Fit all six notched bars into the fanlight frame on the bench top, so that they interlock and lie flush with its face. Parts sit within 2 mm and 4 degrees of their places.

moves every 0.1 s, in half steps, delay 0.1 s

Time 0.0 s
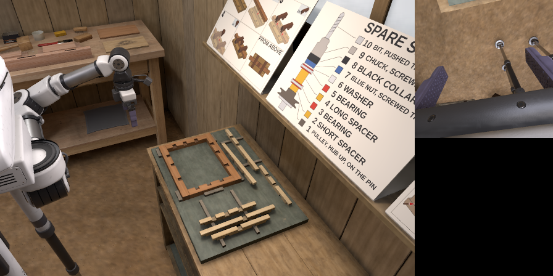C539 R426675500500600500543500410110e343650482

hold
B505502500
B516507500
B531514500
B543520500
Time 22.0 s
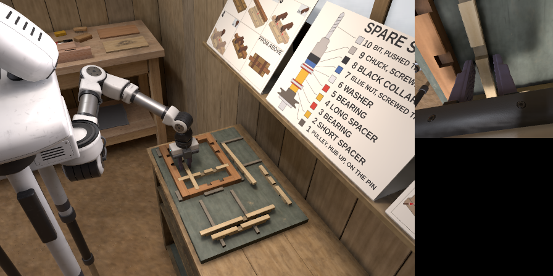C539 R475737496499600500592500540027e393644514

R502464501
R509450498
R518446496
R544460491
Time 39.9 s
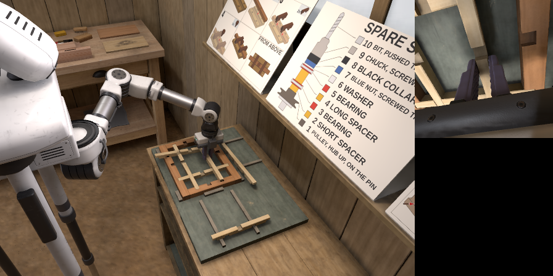C539 R498733506494600498592507540016e415648516

R500508500
R501504498
R504504499
R506504502
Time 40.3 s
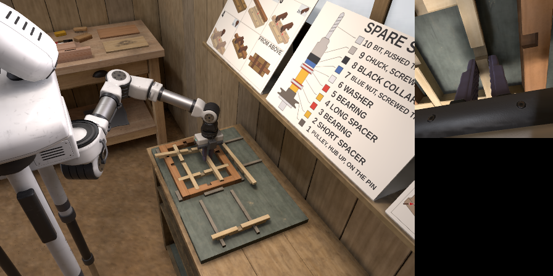C539 R498734506494600496592507540016e415649516

R508504502
R507504504
R507502504502500499500
R507504504503500495500
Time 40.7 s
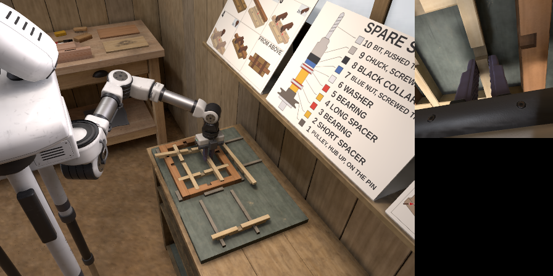C539 R499734506493600496592508540016e417649516

R505506503504500491500
R504508501505500489500
R502508501
R500510500502500494500
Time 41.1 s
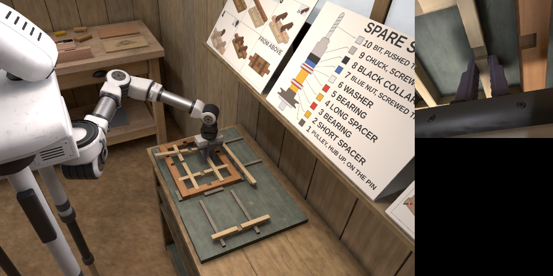C539 R499735507498600500592502540016e414649516

R500510500
hold
hold
R500508500
R500502500497500503500
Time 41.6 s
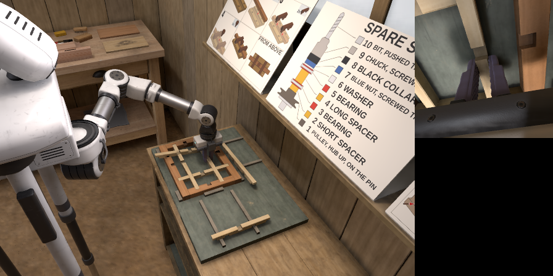C539 R499735507500600500592500540016e413649516

R500498500495500505500
R500494500495500505500
R500488500495500505500
R500486500497500505500
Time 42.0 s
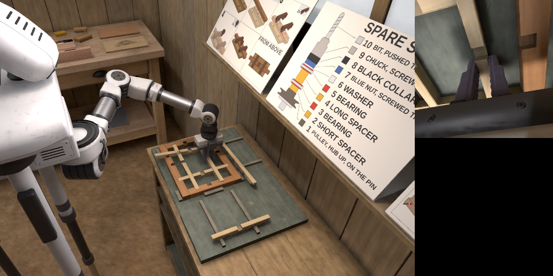C539 R499734507496600496592505540016e415649516

R498490499498500506500
R497498497
R494504498
R496508499
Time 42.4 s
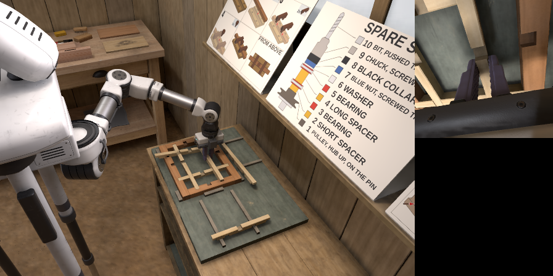C539 R498733506494600496592507540016e415648516

R498508499
R499506502500500500500
R501504504
R505504505
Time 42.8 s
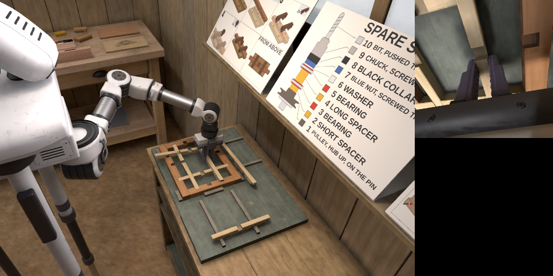C539 R498734506494600495592507540016e415649516

R509504504
R511504505
R509504504501500498500
R509504504504500493500
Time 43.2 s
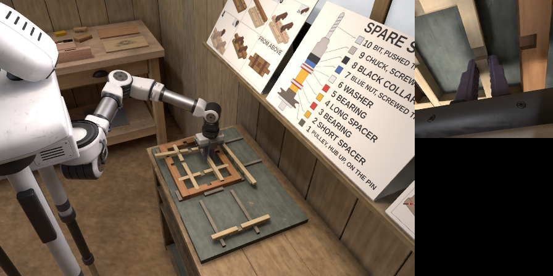C539 R499734507493600495591508539016e416650516

R507506504504500491500
R504508501504500491500
R502510501503500490500
R500510500502500492500
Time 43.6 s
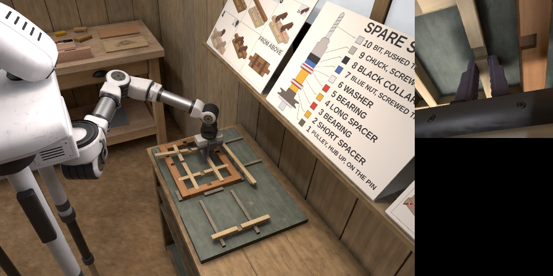C539 R499735507499600498592502540016e414649516

R500510500
hold
hold
R500506500
R500502500497500503500
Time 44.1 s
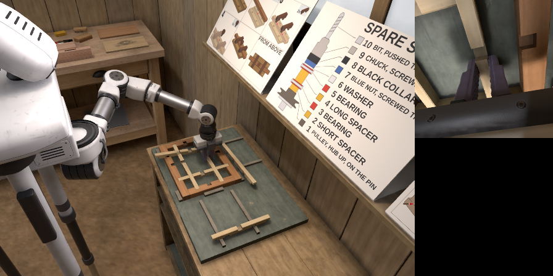C539 R499735507500600499592500540016e413649516

R500496500495500505500
R500492500495500505500
R500488500497500505500
R500488500497500505500
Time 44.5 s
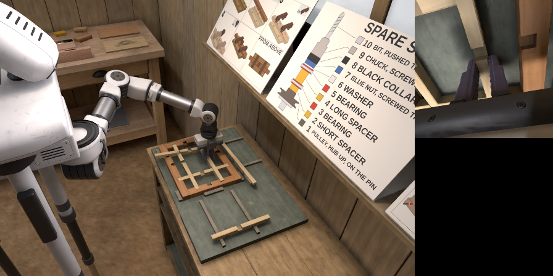C539 R499734507497600495592505540016e414649516

R498492499
R494498498
R494504498
R498508499499500502500
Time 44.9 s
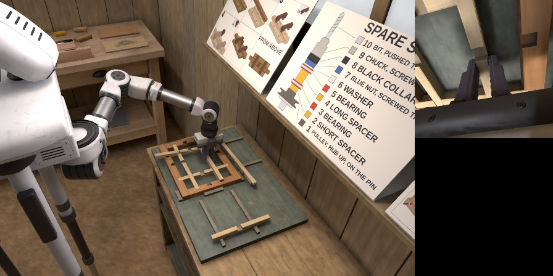C539 R498733506495600494592507539016e414649516

R500508500
R501504498
R504504499
R508504502
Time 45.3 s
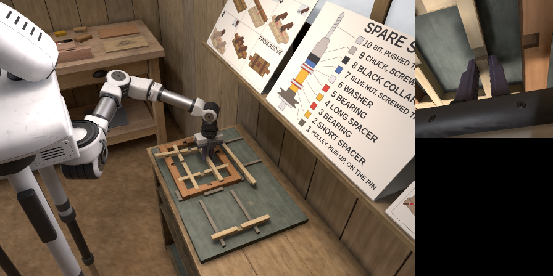C539 R498734506494600494592508539016e415650516

R509504504
R511504505
R511502505503500497500
R509504504504500493500
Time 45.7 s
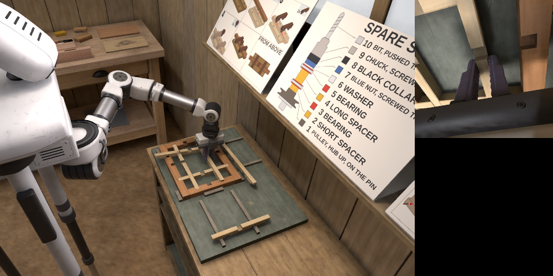C539 R499734506494600493591508540016e416650516

R507506504504500491500
R505508503505500489500
R501510502504500491500
R501510502
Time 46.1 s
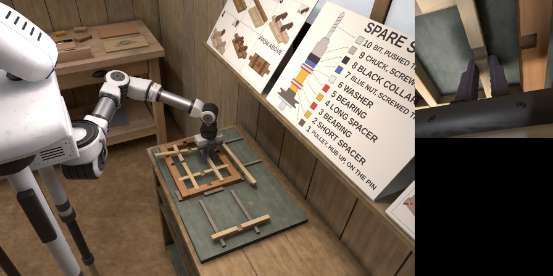C539 R499735507499600497592502540016e413650516

R500512500501500496500
hold
hold
R500508500
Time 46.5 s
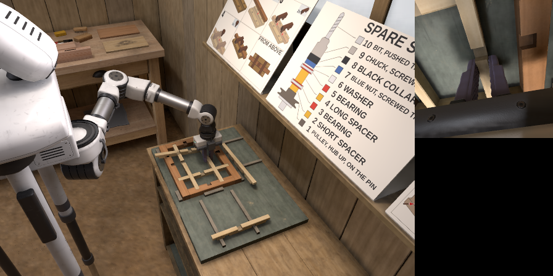C539 R499735507501600498592500540016e412650516

R500504500498500501500
R500500500495500505500
R500494500495500505500
R500490500497500505500
R500486500497500505500
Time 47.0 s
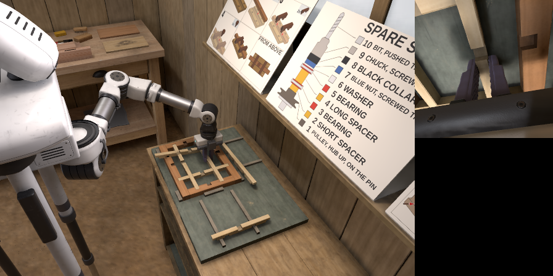C539 R499735507498600495592504540016e414650516

R500488500
R496496499498500501500
R492502498
R494506498
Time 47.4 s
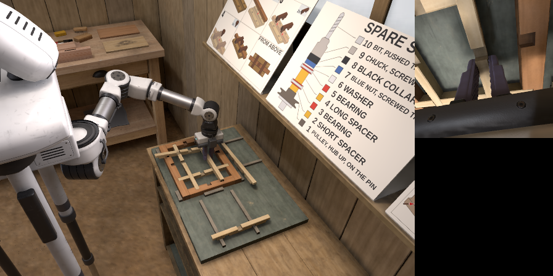C539 R498733506496600493592507540016e414649516

R498508499
R499506502
R501504502
R505504503
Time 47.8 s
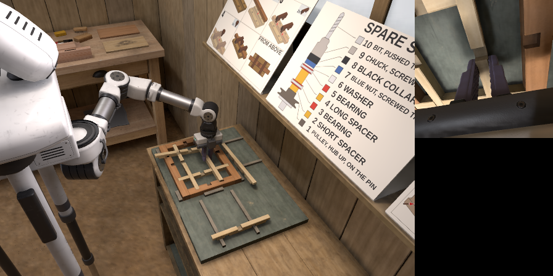C539 R498734506496600492592507539016e414650516

R509504506502500501500
R511504507
R511504507
R511504505503500497500
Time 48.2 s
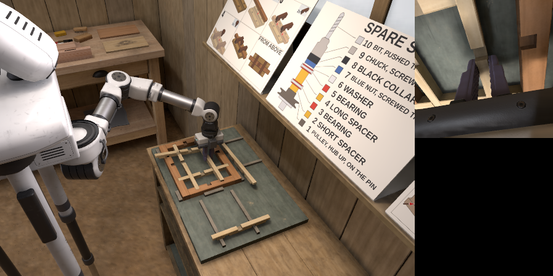C539 R499734507495600493592508540016e415650516

R511504505504500493500
R502502501499500502500
hold
hold
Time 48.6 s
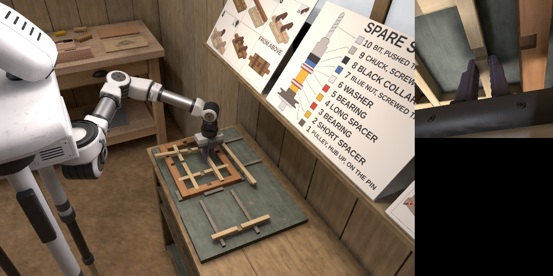C539 R499734507494599492591509539016e416650516

hold
R502500501501500498500
hold
R502498501
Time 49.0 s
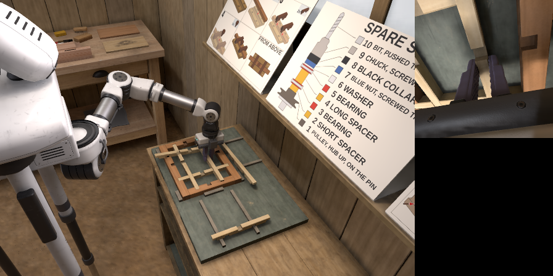C539 R499735507494600492591509539016e416650516

R502496501
R500490500
R500482500
R500476500
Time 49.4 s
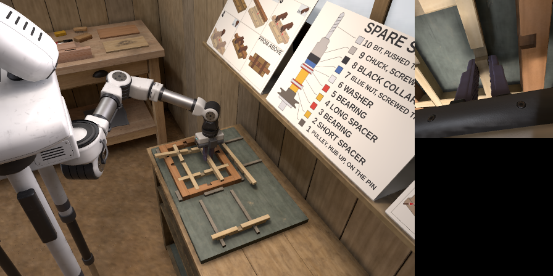C539 R499733507494600492591508539016e415649516

R502472501
R505474495501500498500
R513482483501500496500
R525490467503500495500
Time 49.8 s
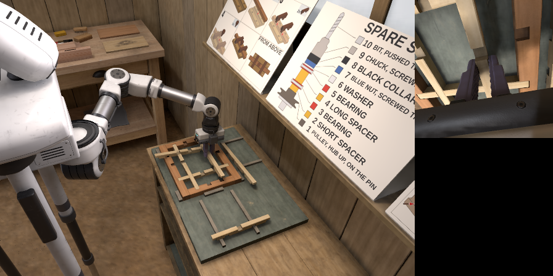C539 R500728505496600493592507540016e415647516

R540496451504500493500
R549500439504500493500
R552502435502500494500
R547506440502500494500
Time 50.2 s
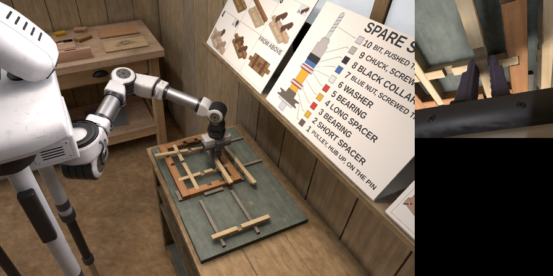C539 R510727493500600495592502540016e423646514

R535512455
R522514473
R510512486501500498500
R503510497
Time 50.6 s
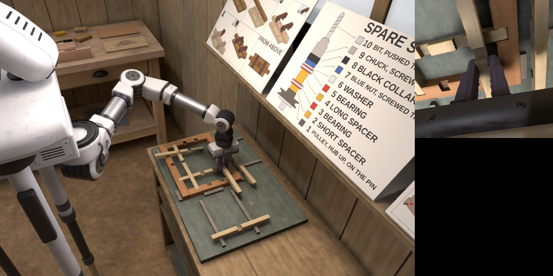C539 R515730486502600496592500540016e429647513

R500508500
R500508500
R500506500
R500504500
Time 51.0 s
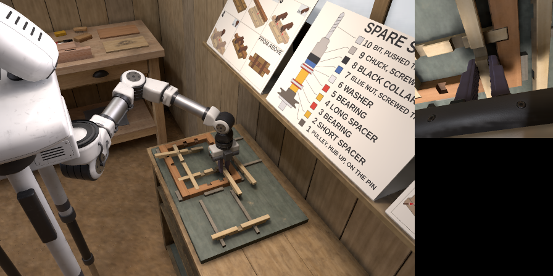C539 R515731486502600496592499540016e430648513

hold
hold
R500502500502500501511
hold
hold
